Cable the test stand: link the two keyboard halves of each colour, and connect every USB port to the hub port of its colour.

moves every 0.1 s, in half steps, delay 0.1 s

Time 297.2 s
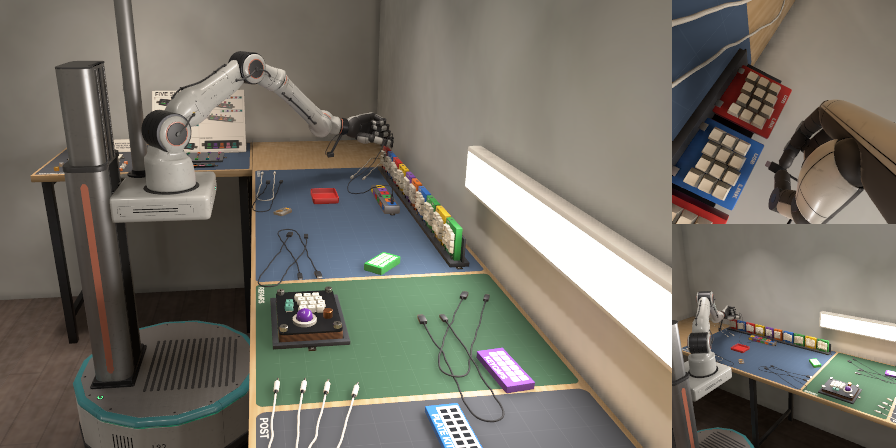C521 R555632823590521462539500592000t524551656i527576656m509565589r485561579l468559572e424554756

Rt502510494
hold
hold
hold
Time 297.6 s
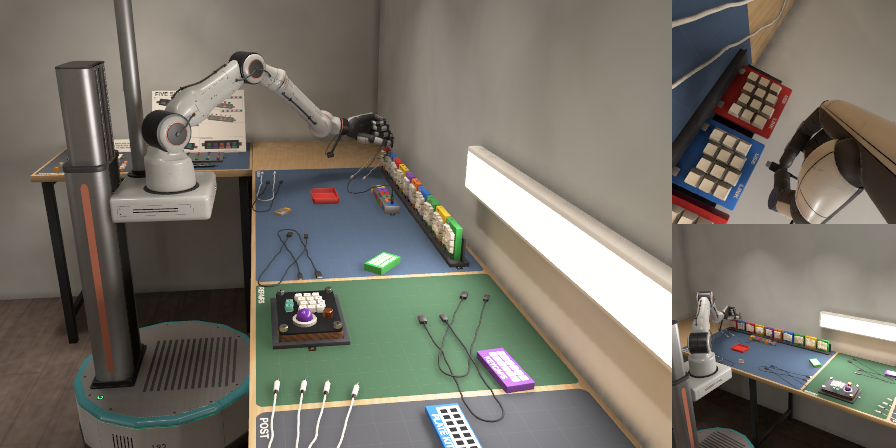C521 R555632823590521462539500592000t525552655i526577657m509565589r485562579l468559572e425554756

hold
hold
hold
R498506496500500496500
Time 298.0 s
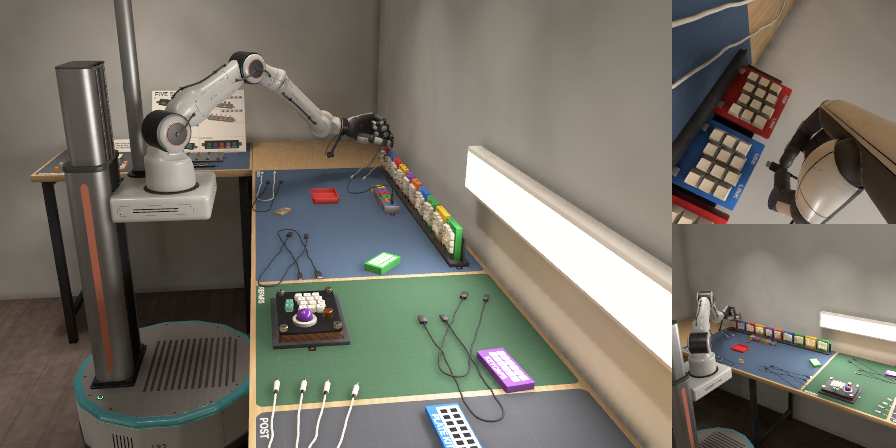C521 R555632823590521462539500592000t525552655i526577657m509565589r485562579l468559572e425554756

R496516497497500494500
R496516497t502511494i501494498
R500508498t501510494i500495498
hold
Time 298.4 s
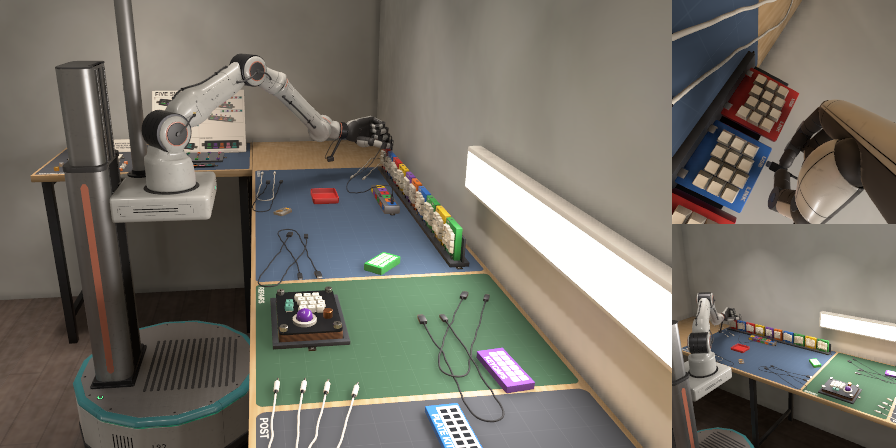C521 R555634823591518462539500592000t525552655i526577657m509565589r485562579l468559572e425556757

R502500498
R502498498
R502500498500502500500
R500500498500504500500
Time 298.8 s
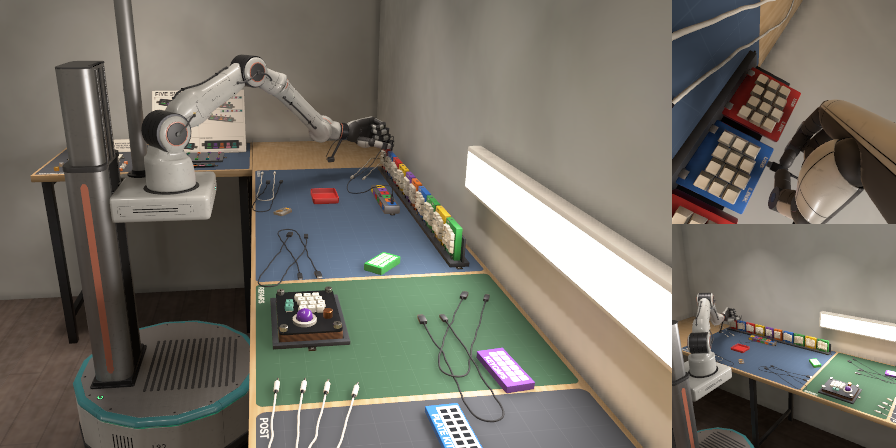C521 R556635823590518462539500592000t525552655i526578657m509565589r485562579l468559572e426557757

R496500499500506498500
R496498497500498498500
R496500497500488500500i501494498
R500502496500494500500t502512493i501492497
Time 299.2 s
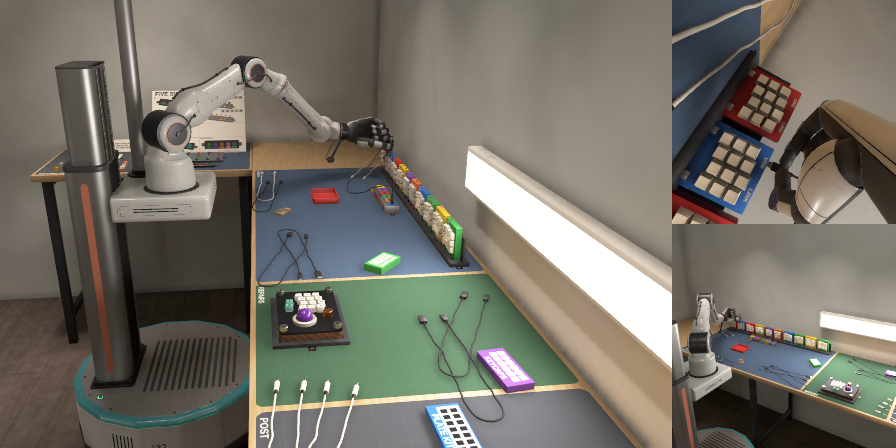C521 R555635823591518462539500592000t525552655i526578657m509565589r485562579l468559572e425557758

R500502498500502500500t502513493i502491496
R498502500500504500500t502515492i502489495
Rt503516491i502488494
Rt503518490i502486493
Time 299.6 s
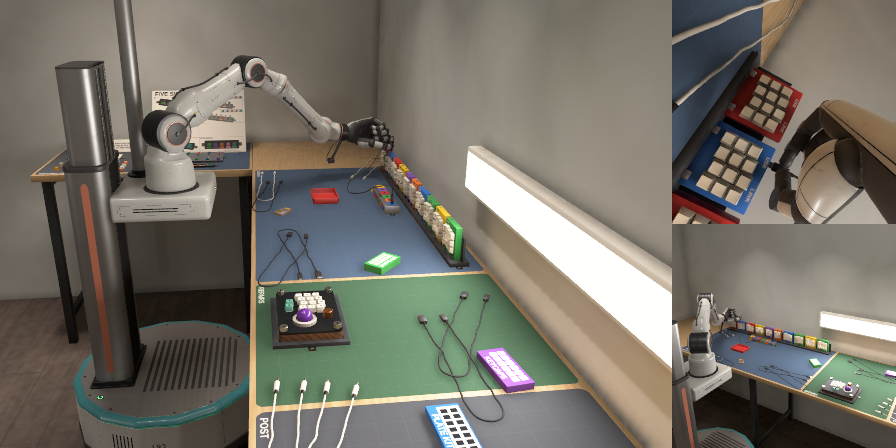C521 R556636823591518462539500592000t524552655i526578657m509565589r485562579l468559572e426557757

Rt503518489
hold
hold
hold
hold
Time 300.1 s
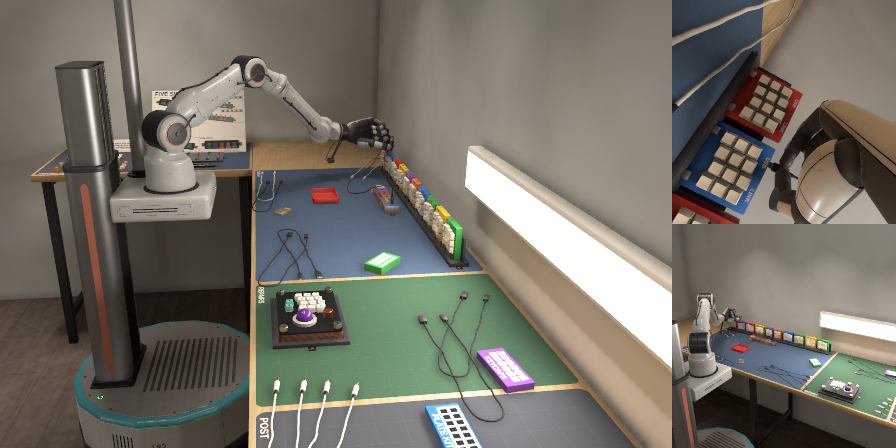C521 R556636823591518462539500592000t524552655i526577657m509564589r485562579l468559572e426557757

hold
R498498498
R498496498502500498500
R498496496505500491500
R498496496506500485500
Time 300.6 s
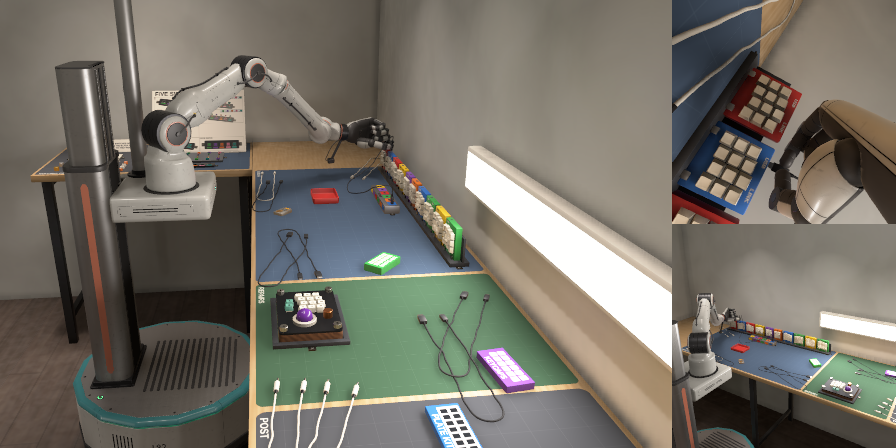C521 R555635823591517462539499592000t524552655i526577657m509564589r485562579l468559572e426557757

R498498498504500487500
R498498498501500494500
hold
hold
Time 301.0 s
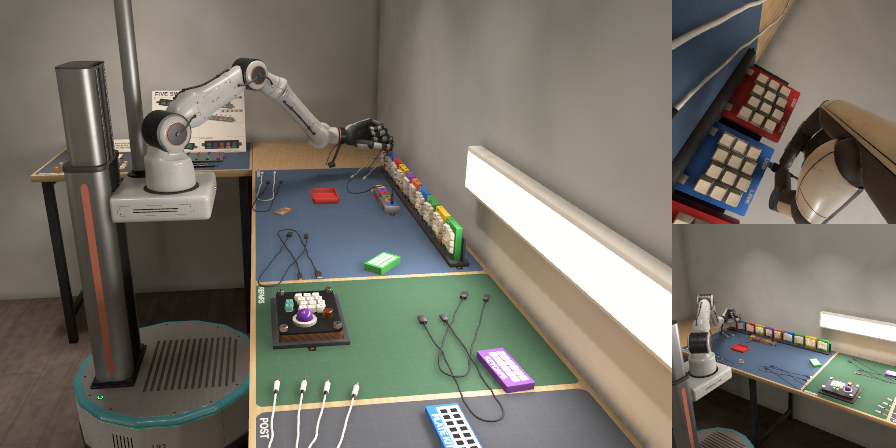C521 R555635823592512462538494592000t524552655i526577657m509564589r485562579l468559572e426559758

Rt503515491i502491496
Rt502510494i501495499m500500499l500501499
hold
Rm500499500l501500500
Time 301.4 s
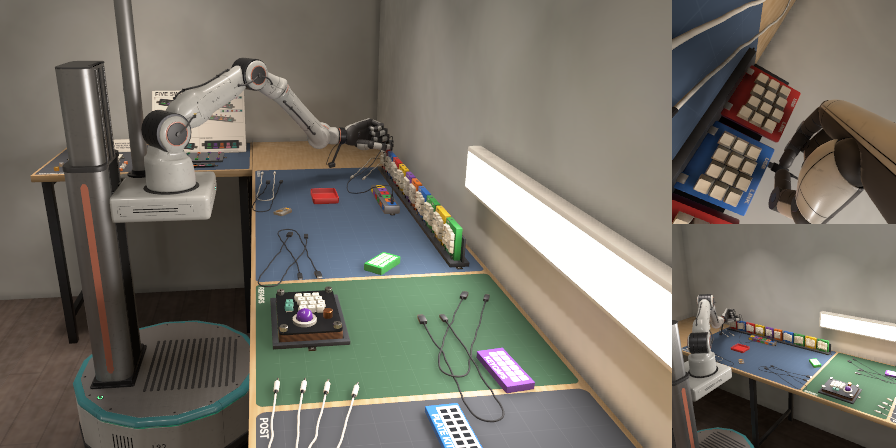C521 R555635823592512462539494592000t525552655i526578657m509564588r485562579l468560571e426559758

Rt502509494m500500501
hold
hold
R500496498
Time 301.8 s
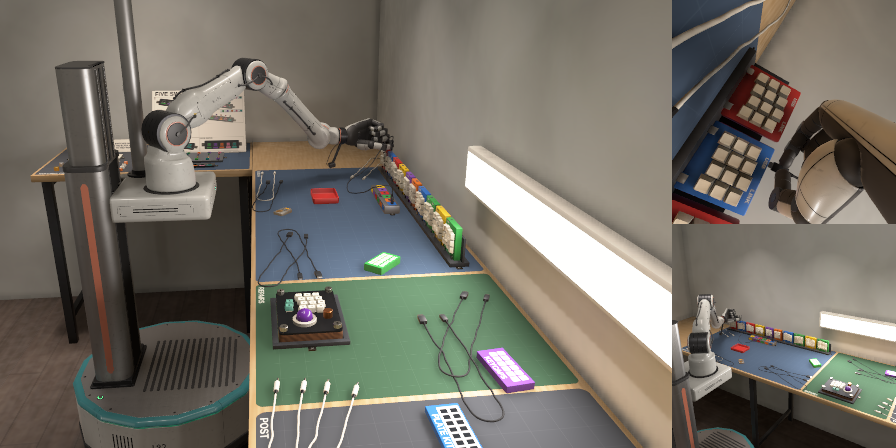C521 R555635823592512462539494592000t525552655i526578658m509564589r485562579l469560571e426559758

R502496498
hold
R500498498
hold
R498500498
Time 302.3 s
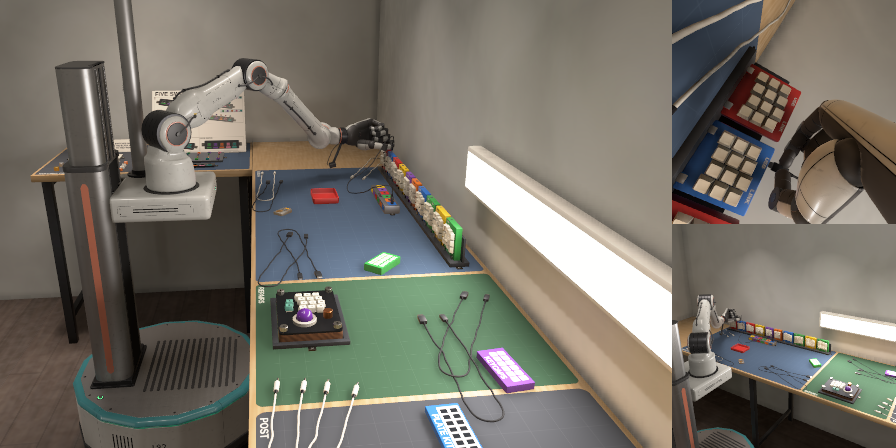C521 R556635823592512462539494592000t525552654i526578658m509564589r485562579l469560571e426559758

R498502498
R498504498
hold
Rt502511494i501493496
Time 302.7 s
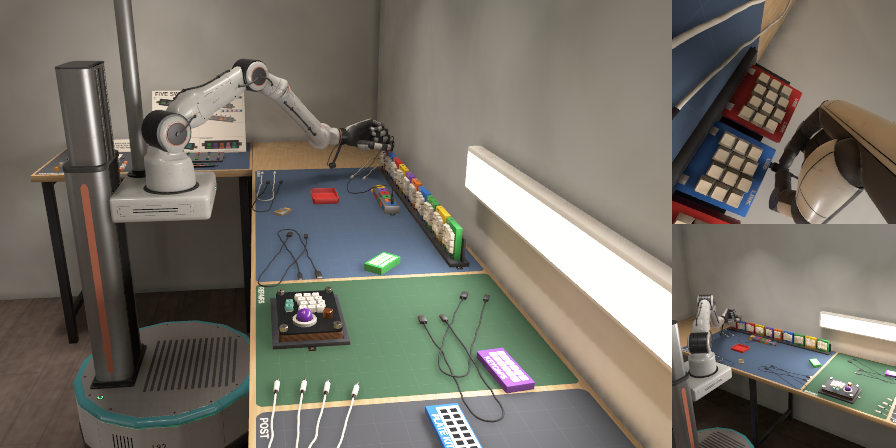C521 R556636823592512462539494592000t524552654i526578658m509564589r485562579l469560571e426560758

Rt502512493i501491495
Rt503514493i502490495
Rt503516491i502487493
R498502496500500498500t504518490i503486493
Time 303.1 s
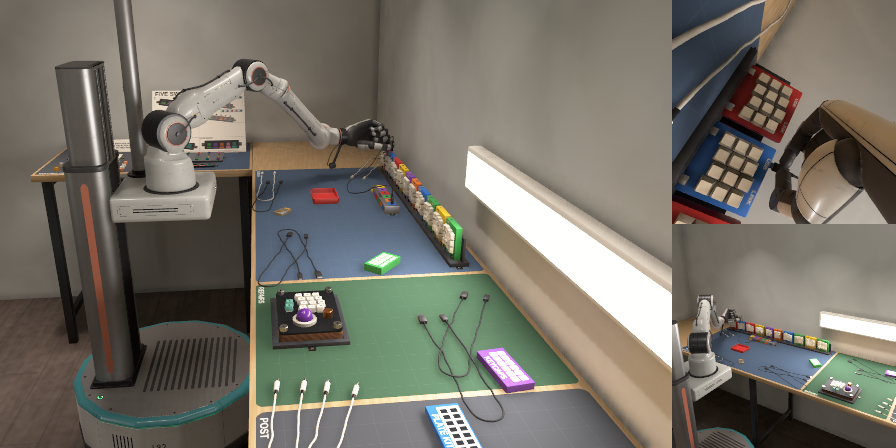C521 R556636823592512462539494592000t524552654i526578657m509564589r485562579l469560571e427560758

R498502496501500494500
R498504496501500492500
R496504497501500492500
R496506497499500494500
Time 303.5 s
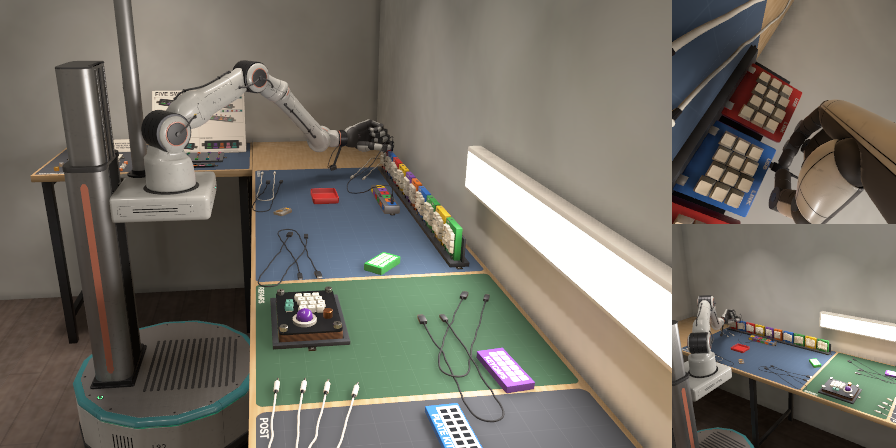C521 R556635823592508462538492592000t525552655i528577657m509564589r485562579l469560571e427561759

R498506496499500494500
R498506496499500494500
hold
R498506496500500500500
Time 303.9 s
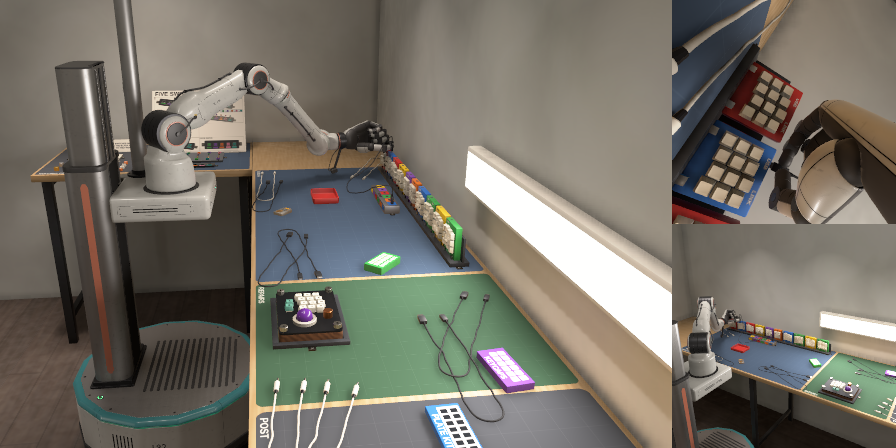C521 R555635823593504463538490592000t525552655i528577657m509564589r485562579l469560571e427563759

hold
hold
Rt504519488i502485491
Rt504521488i502484491
R500508496t504521487i498483490
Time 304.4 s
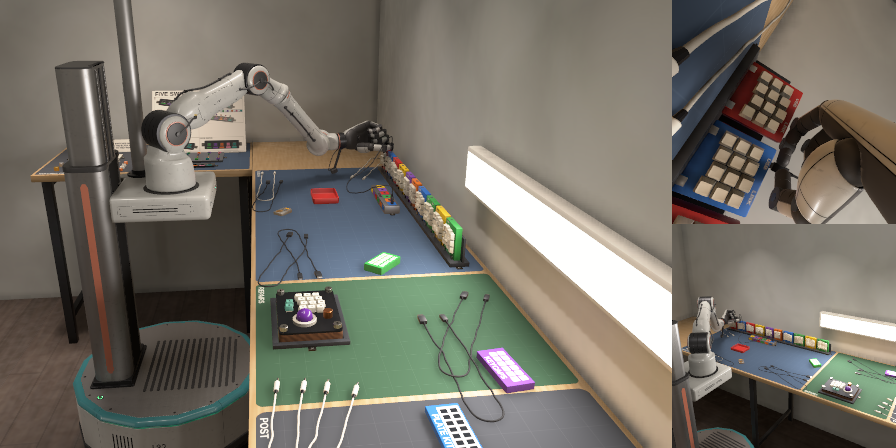C521 R555635823593504463538490592000t525552655i534576656m509564589r485562579l469560571e427563759

R497508494i497484491
R500502496i502484492
R500504496
R500504496
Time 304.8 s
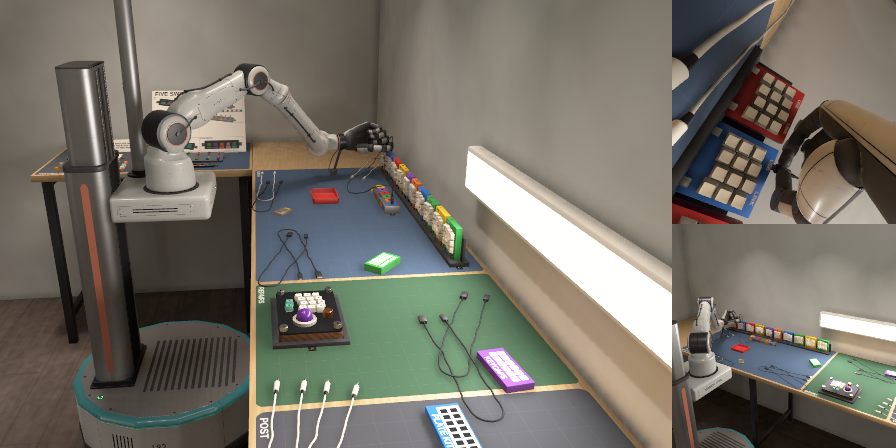C521 R555636823593504463538490592000t523552655i529576656m509564589r485562579l469560571e427564760

hold
hold
R500506496500504500500t506522486i499484491
R498506498502506500500
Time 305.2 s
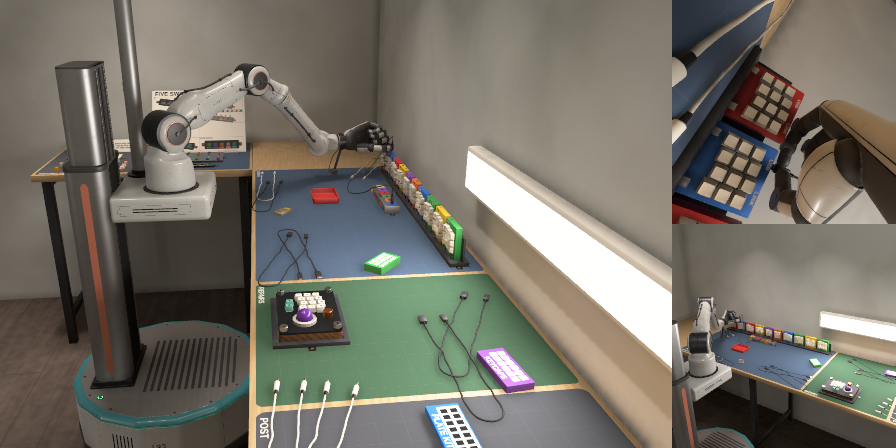C521 R555636823593504462538490592000t524552655i530576656m509564589r485562579l469560571e427564760

R498504498502508498500
R500502498500508498500i502485492
R500502498500508498500
R500500498502508498500
